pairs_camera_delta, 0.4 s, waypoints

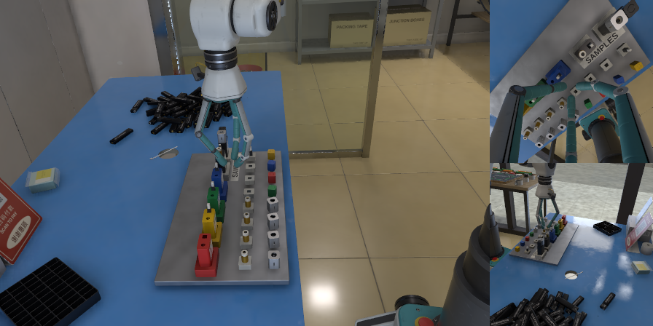R -28 -8 835, 7 84 53, 97 -19 16, 19, tips 0 -16 199, 14 8 199, -14 8 199. Base. Camera 538, -6 -84 -54

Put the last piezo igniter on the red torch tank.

position x=+38 y=-44 z=+120 rotation rx=-0.6 ry=-11.4 rz=-6.8 thumb thumb_x=+0 thumb_y=+0 thumb_z=+0 index index_x=+0 index_y=+0 index_z=+0 middle middle_x=+0 middle_y=+0 middle_z=+0 | base forward=+0 left=+0 turn_left=+0.0
